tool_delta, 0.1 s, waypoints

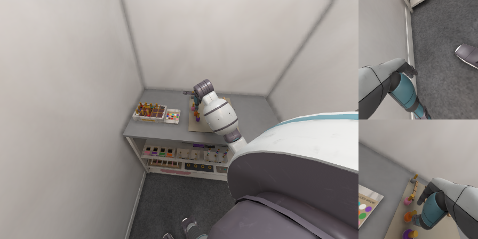R 131 586 650, 0 100 0, 22 0 98, 18, tips 21 31 153, 22 85 155, 8 54 93. L -334 1269 -233, 4 84 -54, 37 -51 -78, 119, tips 22 14 152, 30 -130 154, 6 -130 154. Base. Head -32 49. Camera 1541, 0 75 66, 100 0 0

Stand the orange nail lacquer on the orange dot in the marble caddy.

R499498518500500498494t500504500i501495500m500500499 L500500500i500500500m500500500 B500500500 E504500
